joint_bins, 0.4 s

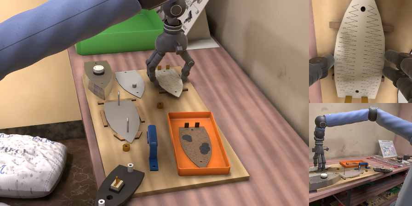R joints 114 9 -117 85 -68 26 -6, 826 66 42, -1 1 -100, -99 14 2, 84, tips 0 -56 177, 15 50 178, -15 51 178. Torso joints 548. Base. Camera 220 -1218 830, 34 78 -53, 93 -38 3

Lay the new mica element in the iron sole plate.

141 141 133 152 124 131 137 115 128 128 128 128 127 128 128 127 128 127 128 128 128
